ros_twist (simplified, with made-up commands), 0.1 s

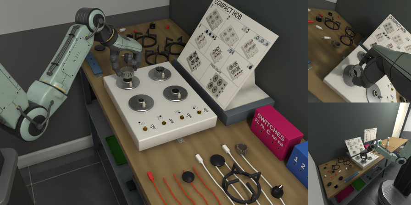R 476 -365 925, 0 0 -100, 41 -91 0, 28, tips 20 23 148, 20 88 150, 8 53 76, -13 52 68. Base. Camera -471 -314 1559, 76 -12 -64, -15 -99 1

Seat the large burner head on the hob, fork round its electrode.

twist: {linear: {x: -0.001, y: -0.001, z: -0.041}, angular: {x: 0.00, y: 0.00, z: 0.00}}
gripper: {position: 0.013}
thumb: {thumb_x: 0.000, thumb_y: 0.000, thumb_z: 0.000}
index: {index_x: 0.000, index_y: 0.000, index_z: 0.000}
middle: {middle_x: 0.000, middle_y: 0.000, middle_z: 0.000}
ring: {ring_x: 0.000, ring_y: 0.000, ring_z: 0.000}
cmd_vel: {linear: {x: 0.000, y: 0.000}, angular: {z: 0.00}}
